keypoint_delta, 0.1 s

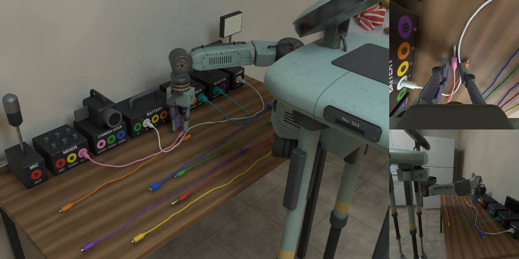R -45 858 1324, 0 100 0, 90 0 -43, 23. Base. Camera 905, 0 55 83, 100 0 0

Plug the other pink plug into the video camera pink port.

R504507509500500500500500500
